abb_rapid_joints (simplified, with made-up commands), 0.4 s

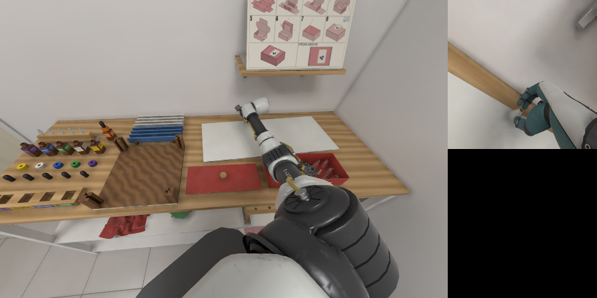R joints 35 40 56 20 -48 17, 562 -649 49, 17 -11 -98, 81 -55 20, 22, tips 15 28 124, 23 65 125, 6 66 125, -10 40 66, -21 39 59. Torso joints 359. Base. Camera 68 -56 608, 51 -43 -75, -63 -78 2
MoveAbsJ [35.1,40.2,55.7,19.6,-48.1,17.3], v10, fine, tool0;
g_MoveTo 22.3;
Set_thumb [14.7,28.3,124.4];
Set_index [23.4,65.4,124.9];
Set_middle [6.1,65.8,124.9];
Set_ring [-9.7,40.0,65.9];
Set_little [-21.1,38.8,59.5];
Set_torso [358.7];
Set_base [0.0,0.0,0.0];

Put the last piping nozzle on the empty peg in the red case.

g_MoveTo 8.1;
Set_thumb [14.8,36.6,124.4];
Set_index [23.4,60.2,125.0];
Set_middle [6.1,58.6,125.0];
Set_ring [-9.9,40.7,65.2];
Set_little [-20.7,38.6,58.7];
Set_base [-0.1,0.2,0.0];
